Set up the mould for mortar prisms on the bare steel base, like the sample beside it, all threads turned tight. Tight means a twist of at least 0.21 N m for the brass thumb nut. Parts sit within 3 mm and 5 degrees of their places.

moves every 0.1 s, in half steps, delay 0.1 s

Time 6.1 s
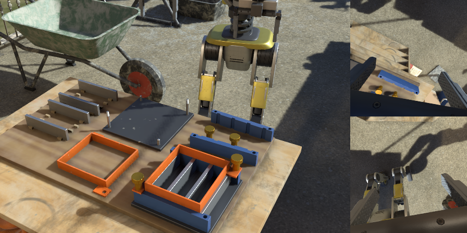C535 R482644611500600500404500527110e437601666 L560641553500600500596500473110e628596574

hold
B503500499
B512500495
B525500489
B537499484
B547499480
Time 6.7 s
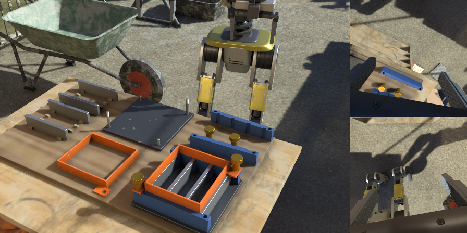C535 R479644606500600500404500529110e436601663 L555641547500600500596500471110e625596568

B555499477
B560499474
B564498473
B565498472
L498500501 B563499473
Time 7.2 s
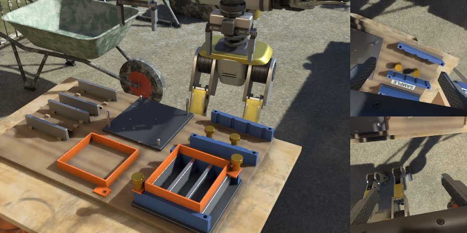C535 R464644584500600500407500537110e426601646 L534641518500600500593500462110e606596535

B558499475
B552499478
B544499481
B534499485
B522500490
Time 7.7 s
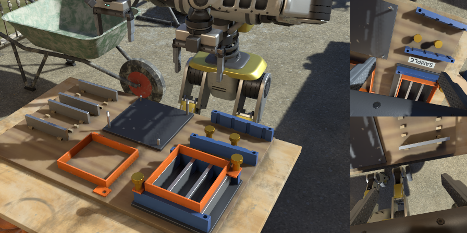C535 R448645565500600500411500545110e415601629 L512641493500600500589500454110e584596503

B510500496
hold
hold
hold
hold
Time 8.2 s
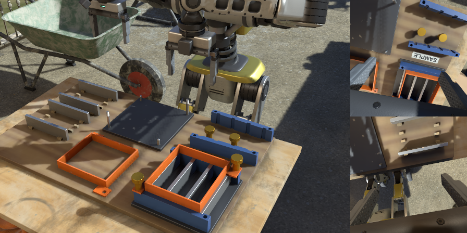C535 R446644563500600500411500546110e413601626 L509641491500600500588500453110e580596497

hold
hold
R495504491500506500497 L505506502500494500497
R487512481500514500491 L513512506500486500491
R481518471500524500500 L523522511500476500500
R475522460500530500493 L528528513500468500492
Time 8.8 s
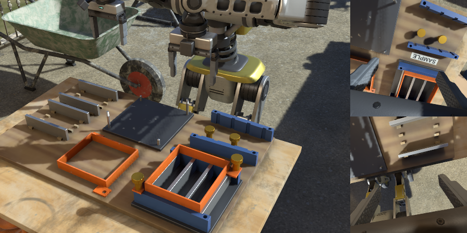C535 R444646561500600500414500551101e413601625 L510642491500600500591500458101e581597496

R471526455500534500500 L531530514500464500500
R470528454500536500494 L532530516500464500494
R469528452498536501500 L532530516502464499500
R470526454498536501493e503492469 L533532515502464499493
R470526454500536500500 L533532515500464500500
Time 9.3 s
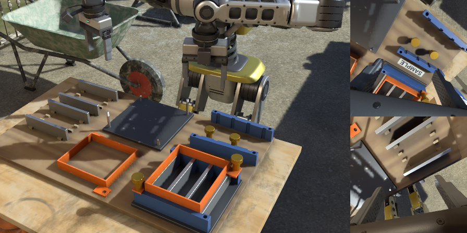C535 R437652549500600500434500575088e412601617 L518650495500600500599500489087e590599496

R470526454500536500494 L533532515500464500493
R468528454498534501500 L532532516500462500500e532504505
R467528452499534503493 L532530516500462500493
R470526454501536502500 L533530515500464500500
R470526454500536500494 L533532515500464500493
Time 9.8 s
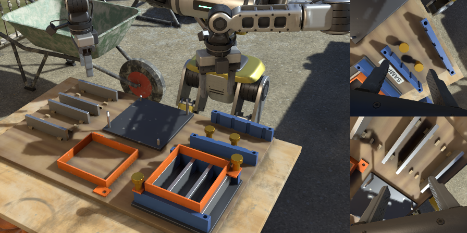C535 R428660537500600500462500593068e413601607 L527659499500600500597500524066e599601497

R470526454498536501500 L533532515500464500500
R470528454498536501493 L532530516502464499493
R469528452500536500500 L533530515502462499500
R469528452500536500494e515506454 L533532515500462500493
R470526454498536501500 L533532515500464500500
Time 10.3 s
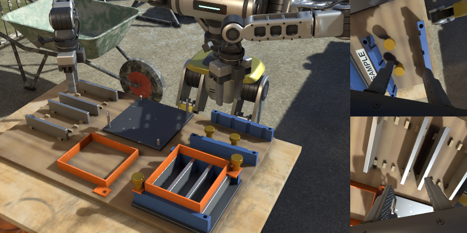C535 R420667524500600501496499600055e415603595 L536667503500600500583500555052e608605499

R468526454498536501493 L533530515500464500493e528512511
R470528454500534500500 L532530516500464500500e526508512
R470528454501534502494 L528528513500466500497
R471526455499534503500 L523522511500474500500
R471524457498532501497 L516516509500482500500
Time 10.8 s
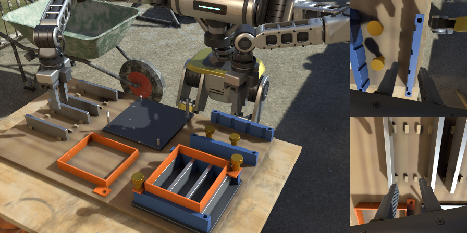C535 R411675511500600501529499596036e420607581 L545676507500600500560500580035e616609501

R477518466500526500500 L508508504
R485512478500518500500
R493506488
R497502497498502501500
hold
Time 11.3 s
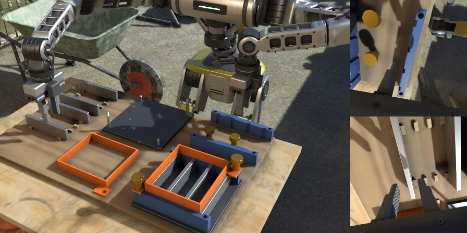C535 R406679503500600500548499587033e425613572 L547678508500600500553500585035e618610502

hold
L503520501500498500500
L503542501
L502560499
L500566500
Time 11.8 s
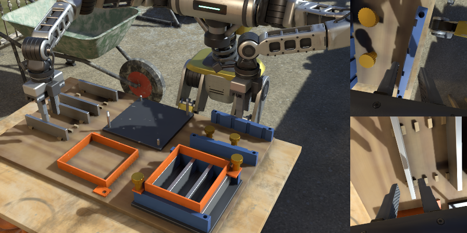C535 R406679504500600500549500587033e425613572 L548682508500600500553500585035e618612502

L500556500
L500538500
L500520500
hold
hold
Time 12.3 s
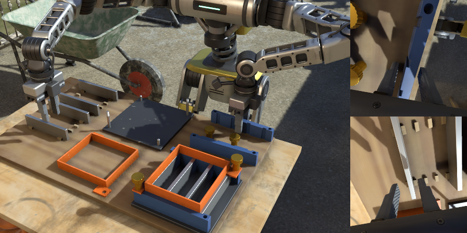C535 R406679504500600500548500587033e425613572 L548695508500600500553500585035e616617500

L500498500500500500465
hold
L500500500
hold
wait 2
L500482500e499486503
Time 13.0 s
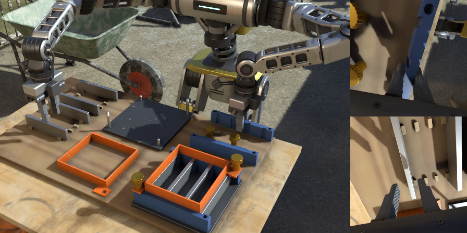C535 R406679504500600500549500587033e425613572 L548695508500600500553500585016e616617500

L498462501
L493432503
L484408508
R500500500 L461408517
L438426527500498500500
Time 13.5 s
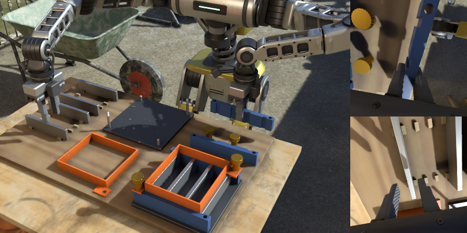C535 R406679503500600500549500587033e425613572 L546682509500600500553500585016e616612501

L420456536e409458474
L411478542e395464475
L408492545500498500500e388476480
L408496545e387484489
L408498545499498503500e390490498
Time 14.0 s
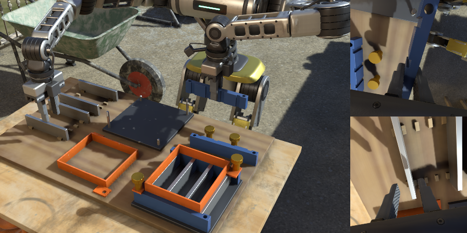C535 R406679503500600500549500587033e425613572 L526672519501600500551499586016e591602495

L407496543e394490507
L407496543501498502500e396498513
L407496543e399500521
L409496542501498502500e405502527
L417498540e415504530
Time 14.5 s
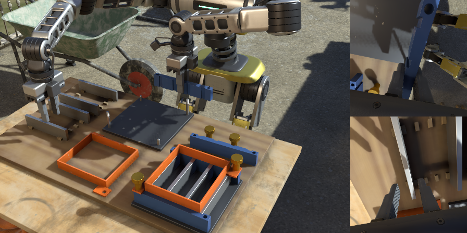C535 R406679503500600500549500587033e425613572 L501673531501600500550500587016e562601498

L442506528e440510522
L469512514e466512513
L488508502e489506504
Le497496503
hold
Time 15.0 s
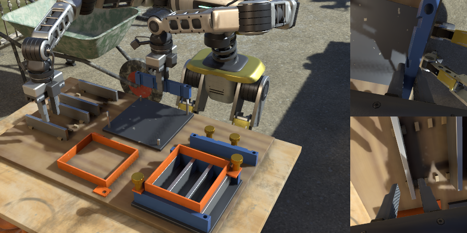C535 R406679503500600500548500587033e425613572 L487676538500600500549500587016e548603503

hold
hold
L502498499
L503504501
L503508501
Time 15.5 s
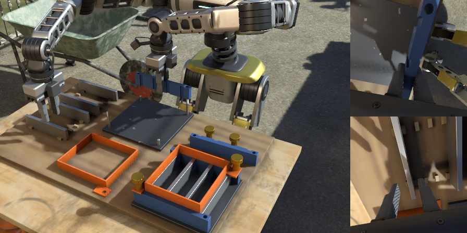C535 R406679503500600500548500587033e425613572 L488676538500600500549500587016e548603503

L501506502
L500502500
hold
hold
hold
L500500500
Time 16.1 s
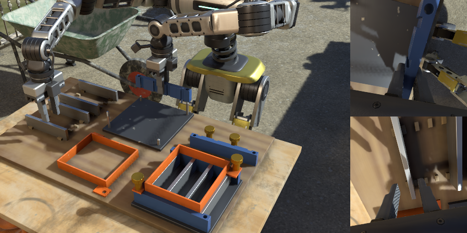C535 R406679503500600500549500587033e425613572 L488678538500600500549500587016e548604502

L501504502
L501506502
L500506500
L500506500
L500504500
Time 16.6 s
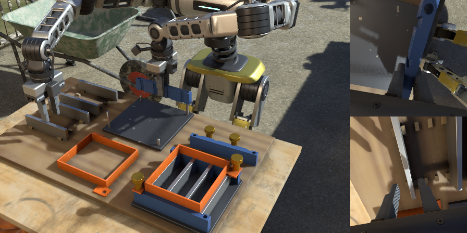C535 R406679503500600500549500587033e425613572 L488681538500600500549500587016e547606502

hold
L501496502
hold
hold
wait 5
L500506500
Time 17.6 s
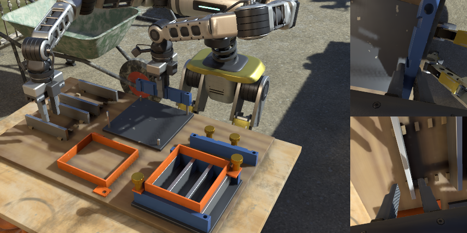C535 R406679503500600500548500587033e425613572 L488682538500600500549500587016e547606502

L500516500
L501522502
L500522500
L501522502
L501520502
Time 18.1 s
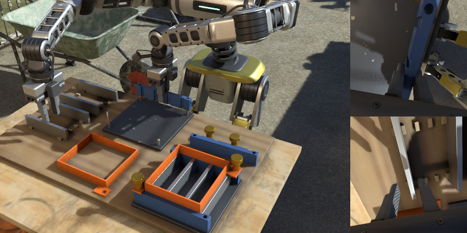C535 R406679503500600500548500587033e425613572 L488688538500600500549500587016e546609502

L501514502
L501510502
hold
hold
L501502502500500500515
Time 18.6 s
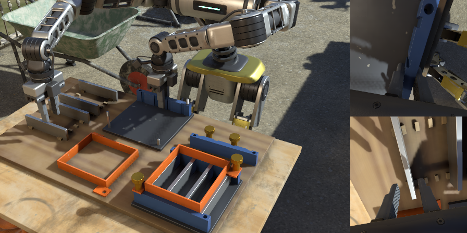C535 R406679503500600500548500587033e425613572 L488692538500600500549500587016e545612502

hold
hold
hold
hold
hold
L500484500
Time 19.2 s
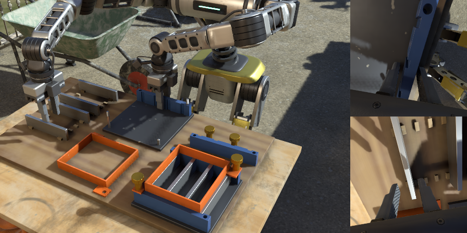C535 R406679503500600500548500587033e425613572 L488692538500600500549500587031e545612502

L501464497
L507440491
L516428479
L533442456500498500500
L548466435
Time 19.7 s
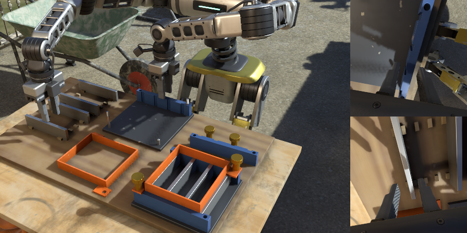C535 R406679504500600500548500587033e425613572 L490679535500600500549500587031e549606501

L556486421
L558498421500498500503
L558504421e577502484
L558504421e575502489
L558502421499498498500
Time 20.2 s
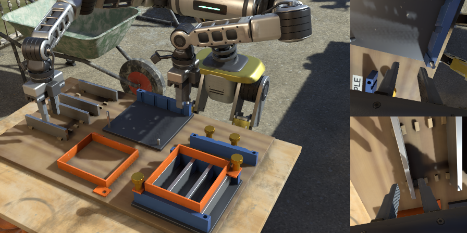C535 R406679503500600500548500587033e425613572 L505677514499600500548500588034e571605495

L557502419
L557502419500498500500
L558502421500498500500
L557502423
L553502429499498498500
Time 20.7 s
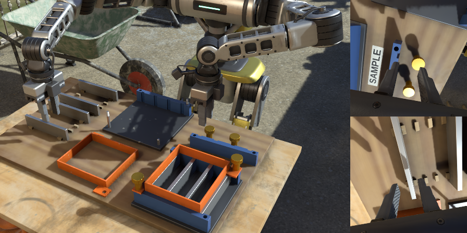C535 R406679503500600500548500587033e425613572 L521677492499600500546500589034e590607494

L541502444
L527502462e521498505
L513500482
L504498494
hold
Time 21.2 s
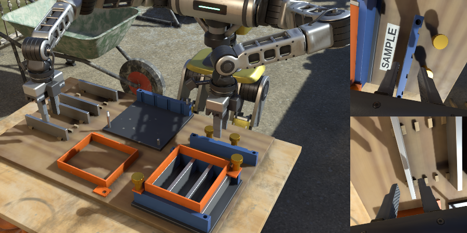C535 R406679503500600500549500587033e425613572 L529678481500600500546500589034e598609495

hold
R496516501 L498520501
R491536505 L498542501
R491554505 L497560499
R494560502 L497566499
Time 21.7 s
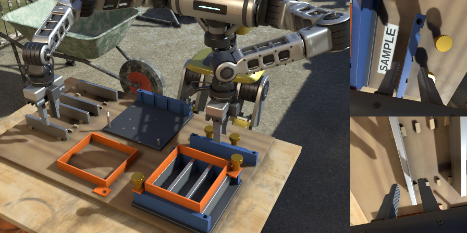C535 R405684504500600500549500587033e425615572 L529684481500600500545500589034e597611494

R500552500 L500558500
R500536500 L503540501
R500518500 L501518502
L500506500
hold
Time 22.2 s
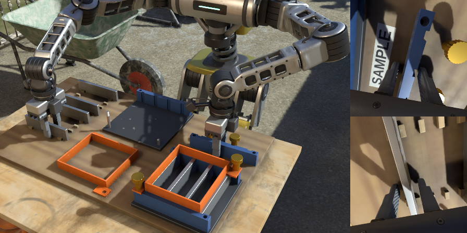C535 R404695504500600500549500587033e425621571 L528695481500600500546500589034e596616493

R500500500500500500467 L500500500500500500466
hold
hold
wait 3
L500480500
L494460502
